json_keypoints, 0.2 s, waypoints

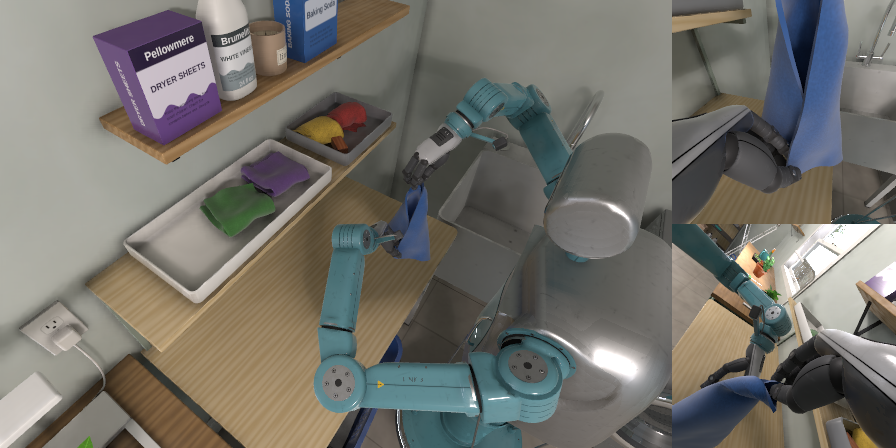R 419 -49 1222, 17 13 -98, 39 90 19, 0, tips 16 43 122, 22 57 125, 4 54 124. L 407 13 1035, -55 -29 -78, -59 80 12, 7, tips 15 -35 124, 21 -57 125, 4 -57 125. Base. Camera 229 590 1787, 36 -56 -75, -82 -57 3
{"right": {"points": [398.6, -65.5, 1339.0, 415.3, -58.3, 1219.9, 423.1, -40.3, 1223.8], "thumb": [16.0, 43.4, 122.5], "index": [22.2, 57.0, 125.4], "middle": [4.4, 54.0, 123.8]}, "left": {"points": [472.7, 47.8, 1129.2, 398.7, 23.7, 1036.9, 414.5, 2.1, 1033.8], "thumb": [15.3, -35.1, 124.4], "index": [21.2, -57.0, 125.4], "middle": [4.5, -57.3, 125.2]}, "base": [0.0, 0.0, 0.000]}

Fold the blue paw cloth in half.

{"right": {"points": [398.5, -65.5, 1339.1, 415.3, -58.3, 1220.1, 423.0, -40.3, 1223.9], "thumb": [17.6, 57.1, 116.6], "index": [20.3, 44.4, 120.2], "middle": [4.6, 51.8, 122.8]}, "left": {"points": [471.4, 48.2, 1129.3, 398.9, 21.9, 1036.8, 411.4, 4.8, 1034.3], "thumb": [15.4, -40.3, 123.4], "index": [21.2, -54.7, 124.5], "middle": [4.1, -55.8, 124.6]}}
